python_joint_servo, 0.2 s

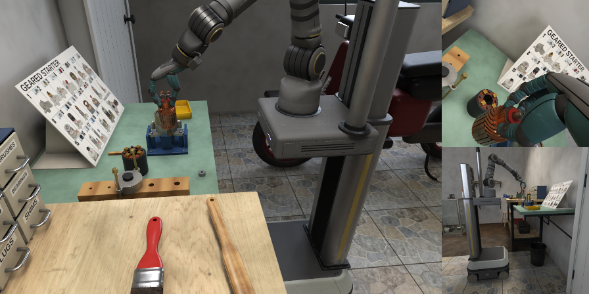R joints -39 8 -8 110 -39 42 71, 473 172 1054, 0 0 -100, 96 -26 0, 19, tips 13 23 104, 21 53 105, 3 56 105. Torso joints 578. Base. Camera 406 919 1379, -8 -84 -53, -100 10 0
arm.servo_j([-0.685, 0.133, -0.148, 1.917, -0.675, 0.735, 1.238])
arm.gripper.move(0.019)
arm.move_thumb(0.013, 0.023, 0.104)
arm.move_index(0.021, 0.053, 0.105)
arm.move_middle(0.003, 0.056, 0.105)
torso.move(0.578)
base.move(0.000, 0.000, 0.000)

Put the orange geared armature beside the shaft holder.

arm.servo_j([-0.750, 0.208, -0.086, 1.833, -0.681, 0.759, 1.262])
arm.gripper.move(0.004)
arm.move_thumb(0.017, 0.053, 0.091)
arm.move_index(0.018, 0.038, 0.099)
arm.move_middle(0.005, 0.038, 0.096)
